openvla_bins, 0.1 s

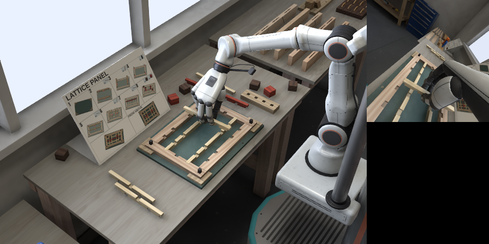R 110 -15 1867, 0 74 67, -63 52 -57, 9, tips 21 50 177, 34 80 178, 9 81 178, -14 61 79, -31 60 72. Base. Camera 1318, 0 -74 -67

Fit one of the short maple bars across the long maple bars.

117 139 119 128 128 128 0 128 128 128 128 128 128 128 128 128 128 128 128 128 128 128 128 128 128
